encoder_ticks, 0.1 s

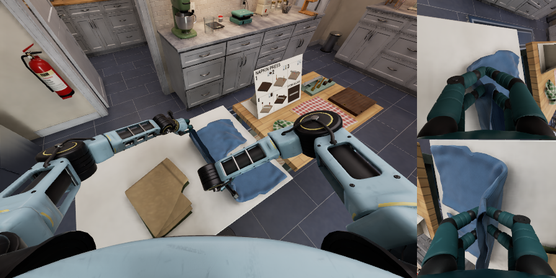R joints 78 12 -121 110 -125 89 159, 346 -81 142, 29 -34 -90, -59 68 -45, 0, tips 18 -11 129, 19 5 127, -19 7 128, -19 -8 128. L joints 59 32 -85 70 -124 30 -17, 640 116 151, 56 -35 -75, 23 -81 55, 0, tips 19 3 131, 19 -6 132, -19 -9 130, -19 4 131. Torso joints 849. Base. Head 0 54. Camera 127 1 758, 58 0 -81, 0 -100 0
2932,2185,670,3300,622,3056,3857,0,18,-11,129,19,5,127,-19,7,128,-19,-8,128,2715,2413,1081,2848,642,2388,1853,0,19,3,131,19,-6,132,-19,-9,130,-19,4,131,849,0,0,2048,2048,2667

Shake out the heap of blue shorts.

2873,2149,679,3253,590,3066,3865,0,18,8,118,19,-21,110,-19,-22,109,-19,21,109,2693,2434,1073,2846,644,2365,1843,0,19,-21,114,19,32,102,-19,24,107,-19,-32,103,849,0,0,2048,2047,2666
